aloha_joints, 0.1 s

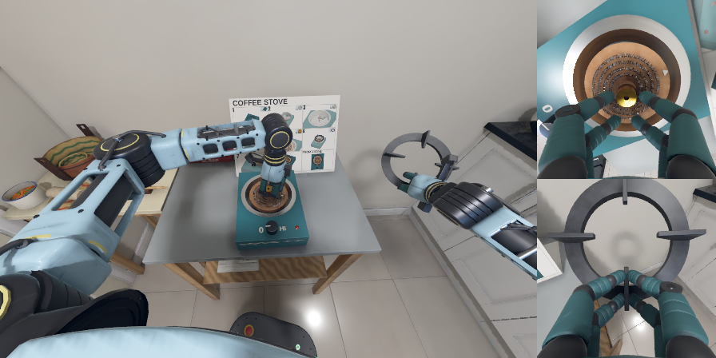R joints 41 69 -49 120 26 -62 155, 579 -321 149, 81 -13 -58, -16 -99 0, 0, tips 18 -7 131, 19 7 130, -19 8 130, -19 -7 130. L joints 82 30 -85 92 83 -91 -127, 489 90 97, -1 0 -100, 99 -17 -1, 31, tips 19 24 131, 19 -23 131, -19 -15 129, -19 14 128. Torso joints 711. Base. Head 14 48. Camera 131 18 559, 65 16 -74, 24 -97 0
[1.434, 0.517, -1.490, 1.609, 1.456, -1.590, -2.223, 0.28, 0.019, 0.024, 0.131, 0.019, -0.023, 0.131, -0.019, -0.015, 0.129, -0.019, 0.014, 0.128, 0.720, 1.208, -0.864, 2.090, 0.446, -1.086, 2.706, 0.00, 0.018, -0.007, 0.131, 0.019, 0.007, 0.130, -0.019, 0.008, 0.130, -0.019, -0.007, 0.130, 0.711, 0.000, 0.000, 0.000, 0.245, 0.837]

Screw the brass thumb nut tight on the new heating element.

[1.428, 0.500, -1.476, 1.560, 1.442, -1.595, -1.585, 0.29, 0.019, 0.023, 0.131, 0.019, -0.024, 0.131, -0.019, -0.023, 0.131, -0.019, 0.023, 0.130, 0.717, 1.212, -0.863, 2.095, 0.437, -1.083, 2.713, 0.00, 0.019, 0.023, 0.109, 0.019, -0.035, 0.089, -0.019, -0.035, 0.089, -0.019, 0.036, 0.090, 0.711, 0.000, 0.000, 0.000, 0.244, 0.837]
